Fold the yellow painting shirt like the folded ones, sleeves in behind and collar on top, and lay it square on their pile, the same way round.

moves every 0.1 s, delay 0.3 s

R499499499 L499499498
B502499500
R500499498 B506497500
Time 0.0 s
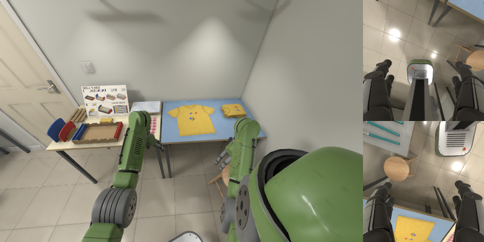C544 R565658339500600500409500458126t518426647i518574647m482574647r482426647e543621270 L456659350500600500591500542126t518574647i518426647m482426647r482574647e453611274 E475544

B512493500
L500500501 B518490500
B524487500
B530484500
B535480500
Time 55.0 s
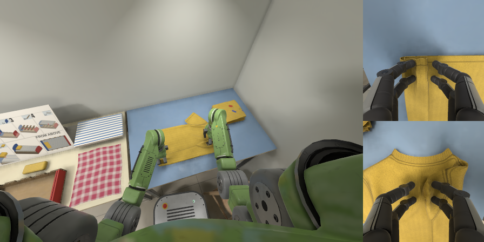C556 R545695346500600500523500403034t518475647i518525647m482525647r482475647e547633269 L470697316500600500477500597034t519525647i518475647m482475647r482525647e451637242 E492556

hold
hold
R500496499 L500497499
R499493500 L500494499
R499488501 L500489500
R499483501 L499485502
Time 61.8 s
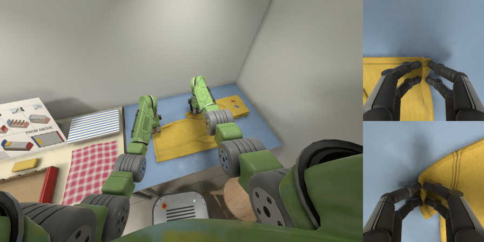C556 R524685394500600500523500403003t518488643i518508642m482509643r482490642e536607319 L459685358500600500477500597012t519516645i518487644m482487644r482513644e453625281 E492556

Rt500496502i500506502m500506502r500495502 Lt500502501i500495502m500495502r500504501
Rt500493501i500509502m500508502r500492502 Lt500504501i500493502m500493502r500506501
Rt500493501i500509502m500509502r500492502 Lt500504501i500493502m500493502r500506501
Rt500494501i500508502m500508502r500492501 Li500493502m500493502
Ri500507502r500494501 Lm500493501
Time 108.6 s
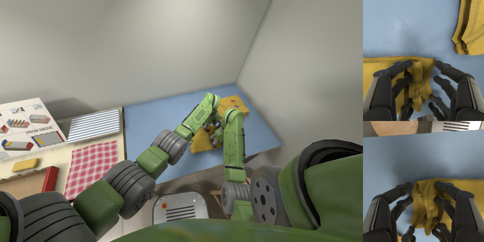C556 R556681333498600499403498475046t518469647i518531647m482531646r482469647e548629257 L549679360523597506594477524046t519531647i518469647m482469647r482531647e491605294 E492556

R506500501e501499502 L506499500501500499500e503502502
R506499501500500499500 L506499500501500498500
R506499501 L505499499
R504499501501500499500 L504497499
R502500500 L501498497500500499500
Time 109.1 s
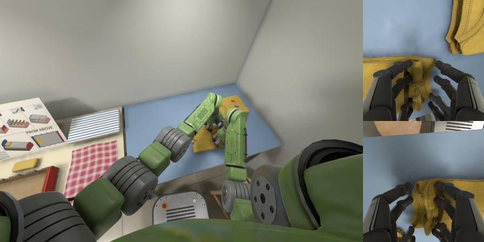C556 R560680334499600500403499475046t518469647i518531647m482531646r482469647e548628258 L553678361525597507594474524046t519531647i518469647m482469647r482531647e492603295 E492556

L500498498
R500499499m500500501
hold
hold
hold
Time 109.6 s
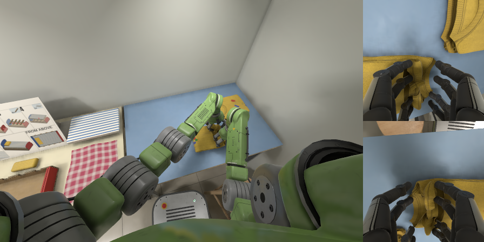C556 R562680334500600501403500475046t518469647i518531647m482531646r482469647e548628259 L555677361527596507593472524046t519531647i518469647m482469647r482531647e493603295 E492556

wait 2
Rm500499499
R500498499 L499498498
R500496499 L499496498
R499493499 L499492498499500501500
R499489499 L499488498499500503500
R499484499 L499484498500500503500
R500482499 L498483497500500503500
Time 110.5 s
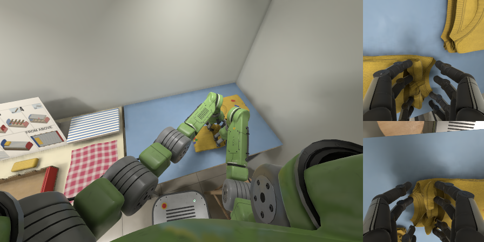C556 R562679334500600501403500475046t518469647i518531647m482531646r482469647e549627259 L555676360526596506593473524046t519531647i518469647m482469647r482531647e493602295 E492556

R500480499 L497481497499500503500e502496500
R501480499 L496481498499500503500
R502481499 L494481499
R503481500 L492482498500500502500
R503482500 L491484497
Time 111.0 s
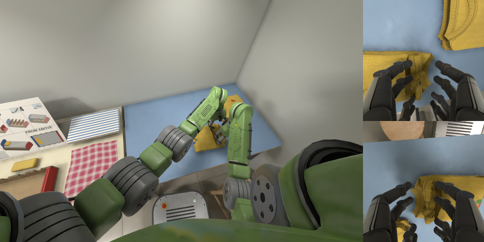C556 R562669334500600501403500475046t518469647i518531647m482531646r482469647e549624260 L554667360521598505595478524046t519531647i518469647m482469647r482531647e494600295 E492556

R504483499 L491485497499500501500
R504487498 L492488498
R502491499 L494491499
R501495500 L496496498
hold
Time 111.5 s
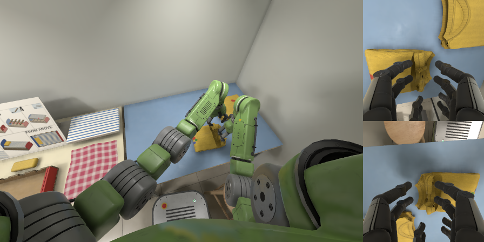C556 R565661335500600501403500475046t518469647i518531647m482531646r482469647e549619261 L550659359519598505595480525046t519531647i518469647m482469647r482531647e492601294 E492556

hold
hold
R499499498m500501500 L499499498500499500500i500499500m500499500r500501500
Rt500498500i500502500m500502500r500498500 L497499497500498501500t500502500i500498500m500498500r500502500
R498499499 L494499496499496501500r500502500
Rt500498500i500502500m500503500r500497500 L492499495499494501500t500502500i500498500m500498500r500502500
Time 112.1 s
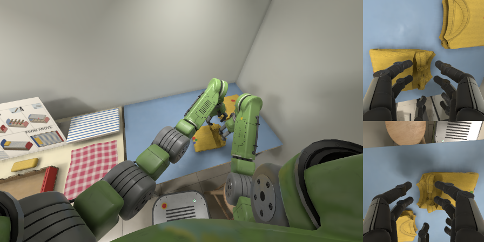C556 R565660335500600500403500475046t518469647i518531647m482531646r482469647e549618262 L549659359519598504595481525046t519531647i518469647m482469647r482531647e492601294 E492556

R498499499i500502500 L490499494499492501500t500502500i500497500m500497500r500503500
R497499499t500498500i500503500m500503500r500497500 L488500492498490501500t500502500
R497500500t500498500r500498500 L486500491498489502500t500503500i500497500m500497500r500503500
R497500500t500497500i500502500m500502500r500498500 L486501490497488502500
R497500500i500502500m500502500r500498500 L486501490497486502500t500503500i500497500m500497500r500503500
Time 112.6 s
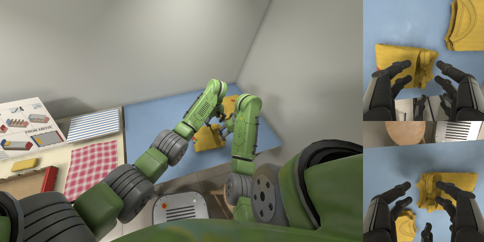C556 R564660335500600500403500475051t518466647i518534647m482534646r482466646e549618262 L545658357517599504591483537052t519534647i518466647m482466647r482534647e490604292 E492556

R497501499t500497500i500503500m500503500r500497500 L485502490497485502500
R497501499 L484502490497485502500t500503500i500496500m500496500r500504500
R496501499 L485502490497485502500i500497500m500497500r500503500
R496501500 L486502490498485502500t500504500i500496500m500496500r500504500
R496501500 L487502491498485502500r500502500
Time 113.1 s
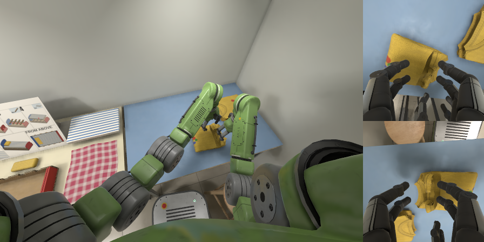C556 R563661335500600500403500475059t518462647i518537646m482537646r482463646e549619262 L538660352512599503580488559060t519538647i518462647m482462647r482538647e486609288 E492556

R496502500 L488503492498485502500t500503500i500497500m500497500r500503500
R496502500 L489504492497485502500t500502500r500503500
R497501500 L490503492498486502500t500503500i500497500m500497500r500504500
R497501500 L491502493499485502500
R496502499 L492503493499485501500t500503500i500496500m500496500r500503500
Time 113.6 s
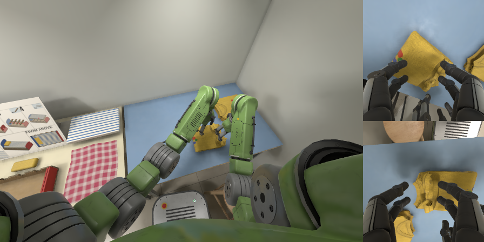C556 R562662336500600500403500475060t518462647i518538646m482538646r482462646e549620262 L532661348509600502561493579068t519542647i518458647m482458647r482542647e483613284 E492556

R495502499500500499500 L492504493498484501500
R495502500 L493505493498483501500t500504500i500496500m500496500r500503500
R495503501 L493505493499482502500t500503500
R495503500 L493506493499482502500t500503500i500497500m500497500r500504500
R495504500500500499500 L494506493499482502500t500502500
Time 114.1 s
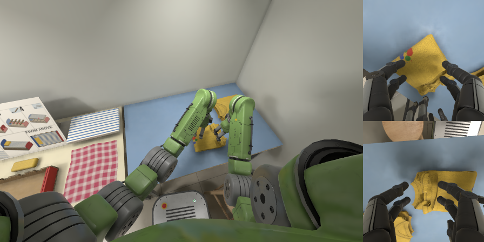C556 R560663336501600500403501475060t518462647i518538646m482538646r482462646e549621262 L528664345506600501536497593077t519547647i518453647m482453647r482546647e481616282 E492556

R495504500 L494507493499482501500
R494504500501500499500 L494506494499483501500m500499500
R495505500501500499500 L494507495499484501500
R495506499 L495508495499485502500
R496505500500500499500 L496509495499487501500
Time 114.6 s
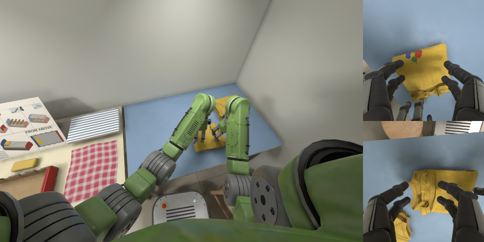C556 R557666337502600501403502475060t518462647i518538646m482538646r482462646e548622262 L525667342503600501504499600083t519550647i518451647m482451647r482550647e479620279 E492556

R496506500 L497508496500488501500
R497506500 L497508497500491501500
R498507499 L498509498500494500500
R499509499 L499509499500496500500
R500510499 L499510499500497500500
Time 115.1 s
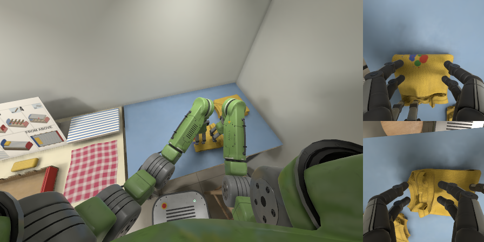C556 R556669337503600501403503475060t518462647i518538646m482538646r482462646e548624262 L523672340500600500481500598083t519550647i518451647m482450647r482550647e479622278 E492556

R499512499 L499511499500498500500
R500512499 L499511499500498500500
R500513499 L499510499
R500512499 L500509499
R500510499 L500508499
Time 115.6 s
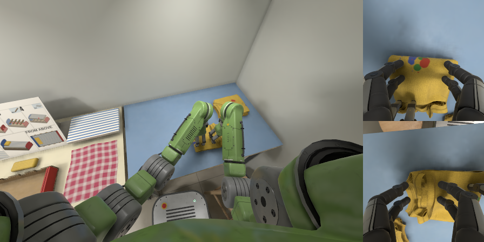C556 R556675337503600501403503475060t518462647i518538646m482538646r482462646e548627261 L523678340500600500476500597083t519550647i518451647m482450647r482550647e478624277 E492556

R500508499 L499506499
R500506499 L498505499
R500503499 Li500499500
R500502499m500500501 L499502499
hold
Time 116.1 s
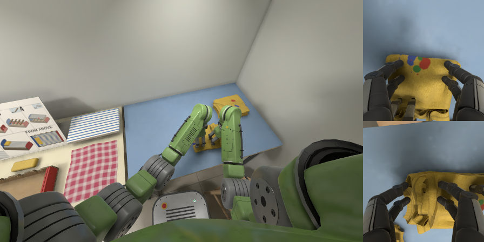C556 R556680337503600501403503475060t518462647i518538646m482538646r482462646e548629261 L523681340500600500476500597083t519550647i518451647m482450647r482550647e478625277 E492556

R499501499500500499500
Lt499501500
hold
hold
hold
Li500499499
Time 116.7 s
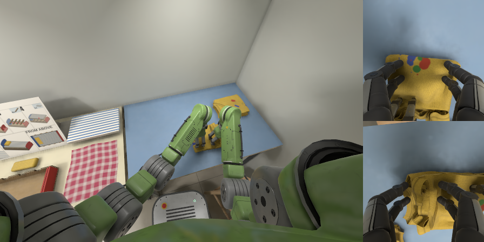C556 R556680338503600501403503475060t518462647i518538646m482538647r482462646e548629261 L523681340500600500476500597084t518550647i518450646m482450647r482550647e479625278 E492556

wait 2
Lt501500499i500499500r500501499
hold
Lt501500500
Lr500501500
Li500499501
hold
R500501499 Lr500501501
R501501499i500499501
R503501499
R505500500 Lt499501500
R506500500i500499500
R508501501
R509501501
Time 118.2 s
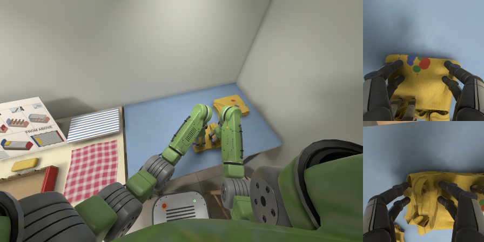C556 R557680338503600501403503475060t518462647i518538647m482539647r482462646e548629261 L523681340500600500476500597084t519550646i518450647m482450647r482550647e479625278 E492556

R510501502i500499499m500496500
R510500502 Lt500500501
R510501502i500498499m500493499
R510501501m500492499
R510501501m500494499
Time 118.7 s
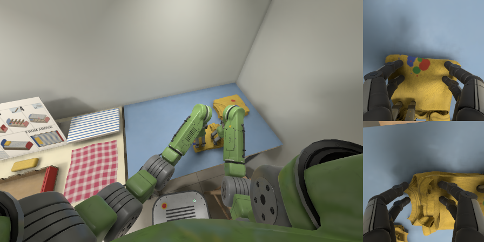C556 R561680339503600501403503475061t518462647i518539647m482542647r482462646e549629263 L523681340500600500476500597084t518550646i518450647m482450646r482550647e479625278 E492556

R510500502m500496500 Lt501500500m500499501
R509500502i500497500m500498500 Lr500501500
R509499502i500495500 L499502498500500500500r500501500
R509500501i500493500m500500501 Lt500501499i500500499r500501500
R509500501i500492500m500501500 Lm500501500r500500499
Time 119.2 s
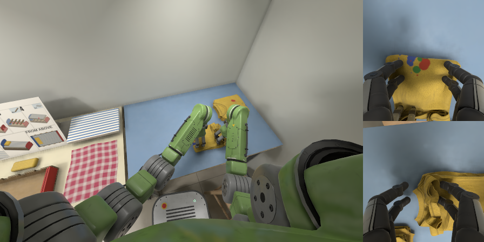C556 R566681340503600501403503475064t518462647i518542646m482535646r482462646e550629265 L523681340500600500476500597084t518550647i518450647m482449647r482550647e478625278 E492556

R510500502i500491499m500502500 L498502499t500498500i500503500m500503500r500496500
R510499502i500489499 Lt500493500i500509501m500509500r500490500
R509500502m500501500 Lt500492500i500511500m500510499r500489500
R508500501i500494500m500501500 Lt500496500i500507500m500507500r500493500
R507500501 Lt500498500
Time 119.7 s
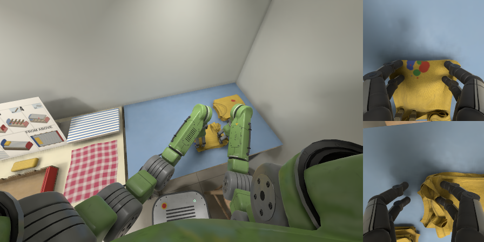C556 R571681341503600501403503476061t518462647i518539646m482537646r482462646e551628266 L523681340501600500475500597082t519549647i518451646m482450647r482548646e478625277 E492556

R505500501i500499500 Lt500497500i500503500m500504500r500496500
R503499500i500501500 Li500502500m500503500r500497500
R501499500i500502500
Ri500503501 Lt500498500m500503500r500498500
R500500499i500504501
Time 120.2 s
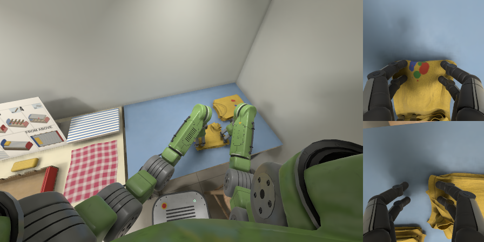C556 R575681342503600501403503475055t518462647i518533646m482538646r482462646e552628268 L523682340500600500475500597065t519541647i518460646m482457647r482540646e478625277 E492556

Lm500502500
Ri500503500 Lm500502500
hold
hold
Ri500502500
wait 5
Ri500501499
hold
hold
Ri500501500
R499499499
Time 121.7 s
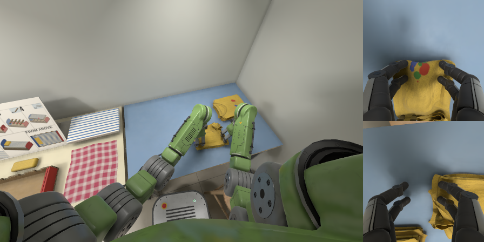C556 R575681342503600501403504475061t518462647i518539646m482538646r482462646e552628268 L523682340500600500476500597063t519539647i518460646m482458646r482540646e478625277 E492556

hold
Ri500500501
hold
hold
hold
hold
hold
Ri500499500
hold
hold
hold
hold
hold
hold
hold
Ri500501500
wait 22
Ri500500499
hold
hold
Ri500500501
Ri500500501
hold
hold
hold
hold
hold
hold
hold
hold
hold
hold
hold
hold
hold
hold
Ri500501500
hold
hold
hold
hold
hold
hold
hold
R499497499
R499495499 Lt500501500i500499500m500501500r500500501
R500492500501500499500 L499502498t500503500i500498500m500499500r500502500
R500488500t500499500i500501500m500501500r500498500 Lt500503500i500497500r500503500
R499485500 Lt500505500i500496500m500498500r500504500
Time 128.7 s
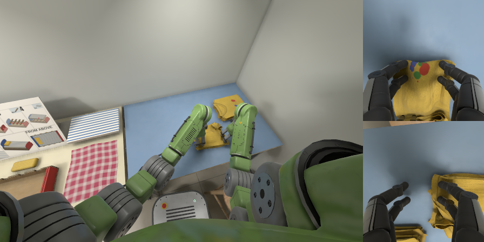C556 R575680342503600501403503475060t518462647i518538647m482538646r482462646e552628268 L523682340500600500476500597063t519539647i518460646m482458646r482540646e478625277 E492556

R499485500500500499500t500497500i500502500m500503500r500497500 Lr500504500
R499486502i500502500 Lt500505500i500496500m500496500r500506500
R497488503i500503500m500503500r500498500 Lt499504500
R493488506t500497500i500503500m500503500r500497500 Lt499505500i500497500m500494500r500506500
R490489508i500503500 Lt500505500i500497500m500494501r500506500
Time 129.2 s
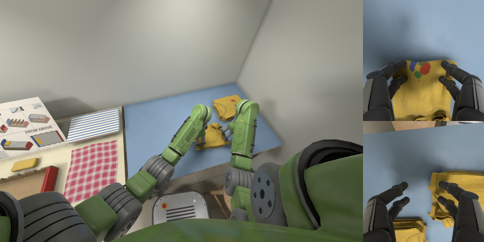C556 R575674343505600502403505475064t518460647i518540647m482540646r482460646e552626268 L523682340500600500476500597072t519545646i518456646m482457646r482544646e478625277 E492556

R488490511t500497500i500503500m500503500r500497500 Lt500504500i500497500m500493501r500506500
R486492512t500498500i500503500 Lt500504500i500497500m500493500r500506500
R484494513t500497500i500503500m500504500r500497500 Lm500494500
R484495512m500503500e498494512 Lt500504500i500497500m500493500r500505500
R485497512t500497500i500503500m500504500r500496500e498495511 Lt500503500
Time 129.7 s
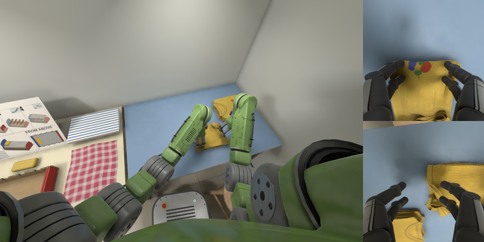C556 R570669348505600502403505475072t518456647i518544647m482544646r482456646e552624273 L523682340500600500476500597083t518551647i518452646m482451647r482551646e478625277 E492556

R485499511m500502500e497497510
R484502511t500496500i500504500m500503500r500496500 Lt500501500r500502501
R483503511t500497500 Lt501500500m500497500
R484506510 Lm500498500r500501501
R486507508 Lt500496500i500505500m500503500r500496500
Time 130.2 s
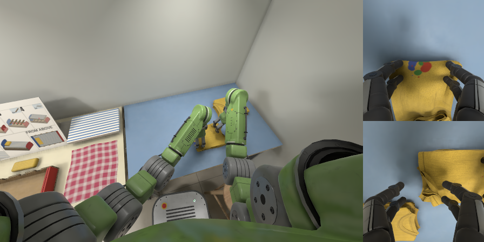C556 R562669354505600501403505475080t518452647i518548647m482548647r482452647e550622278 L523682340500600500476500597087t518553647i518450647m482447647r482553647e478625277 E492556

R490509504 Lt500490500i500513500m500512500r500488500
R495509501 Lt500485500i500521499m500520500r500480499
R498511500 Lt500488499m500518499
R499513499 Li500508499m500510499r500490499
R499514499 Lt500492499i500506499m500508499r500492499
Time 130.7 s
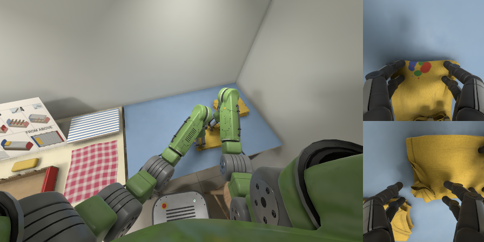C556 R557673358505600501403505475084t518450647i518550647m482549647r482450646e549624281 L523682340500600500476500597066t519543647i518461646m482456647r482544647e478625277 E492556

R499513499 Li500504500m500505500
R499509499 Lt500496500i500502500m500503500r500496500
R499505499 Lt500498501i500501501m500502500r500497500
Lr500498500
hold
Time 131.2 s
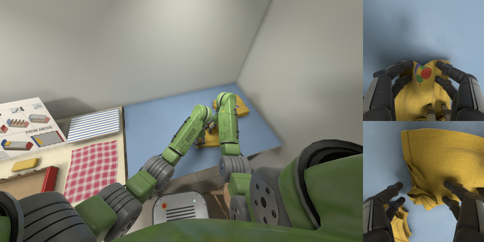C556 R556680358505600501403505475084t518450647i518550647m482549647r482450646e549626280 L523682340500600500476500597043t519531645i518473645m482468646r482533646e478625277 E492556

R500500499 Lt500499500
hold
hold
Li500499500r500499500
Lm500501500
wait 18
Lt500501500i500499500m500500501r500500501
L499500499t500506501i500493501m500495501r500505501
Lt500516501i500482501m500486501r500514501
Lt500521500i500477500m500481500r500519500
Lt500518499i500482499m500483499r500517499
Lt500512499i500490499m500487499r500513499
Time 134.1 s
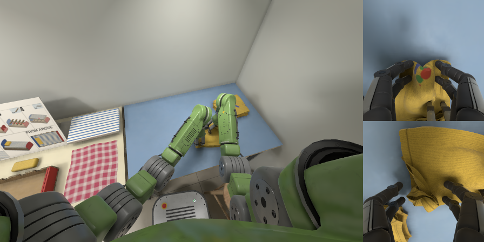C556 R556680358505600501403505475084t518450647i518550647m482549647r482450646e549627280 L523682340500600500476500597049t519534647i518469647m482465647r482535647e478625277 E492556

Lt500507499m500491499r500509499
Lm500493499r500507499
hold
Lt499501500m500496500r500503500
Lt499500500r500501500
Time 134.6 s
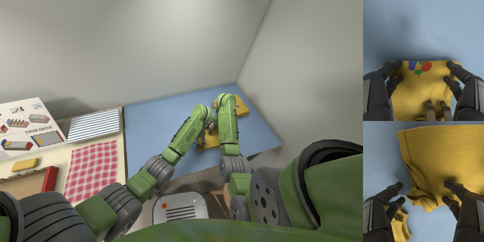C556 R556680358505600501403505475084t518450647i518550647m482549647r482450646e549627280 L523682340500600500476500597092t519556646i518448646m482446646r482555646e478625277 E492556

Lm500498501r500500501
Lt500499500m500500501
Ri500499500 Lt500495501i500506501m500506501r500493501
Lt501489501i500515501m500515501r500485501
R500499500 Lt501484501i500523499m500524500r500476500
R502499500 L499502498t500486500i500520498m500521499r500479499
R504500500 Lt500492499i500510498m500512498r500488498
R506500501 Lt500495499m500505499
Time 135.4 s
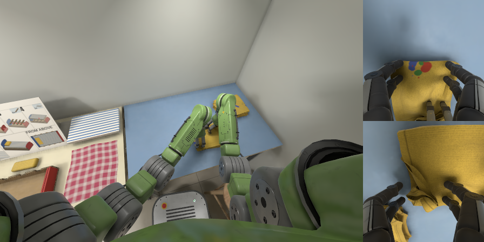C556 R556680358505600502403505475084t518450647i518550646m482549647r482450646e549627280 L523682340500600500476500597075t518548647i518457647m482452647r482548647e478625277 E492556

R508500502 Lt500493499i500504500m500506499r500493499
R509499502 Li500503501m500504500r500496500
R509500501i500498501 Li500502501
R509500501
R510500502 Lt500505501i500493501m500496501r500504501
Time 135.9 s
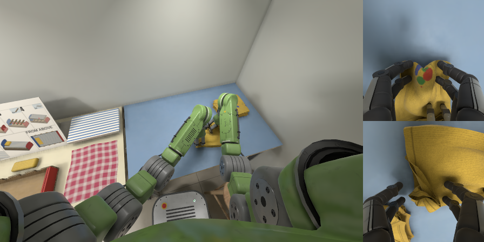C556 R560681359505600501403505475085t518450647i518551646m482550646r482450646e550626281 L523682340500600500476500597044t518533646i518473645m482468646r482532645e478625277 E492556

R510500502 L498501499t500516502i500481502m500485502r500515502
R510500502i500496500 Lt500522501i500474501m500478501r500522501
R510500501 Lt500519500i500477499m500479500r500520500
R510500502i500494500 Lt500514499i500483498m500483499r500516499
R510500502i500492500 Lt500509498m500488498r500512498
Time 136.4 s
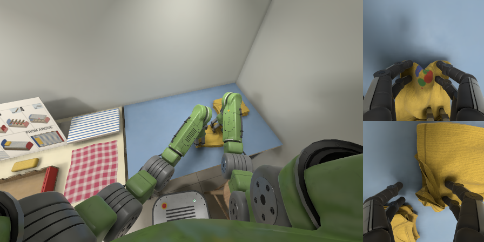C556 R565681360505600501403505475087t518450647i518553647m482550646r482450646e552626283 L523682340501600500476500597062t518541647i518462648m482461647r482539647e478625277 E492556

R510500502i500490500 Li500498499m500491498
R510500502i500489500 Lt500500499i500502500r500507499
R510500502i500488500 Lt500496501r500504500
R510500502 Lt500496501i500502501m500499500r500502500
R510499502i500487501 Lt500497501m500500501r500500501
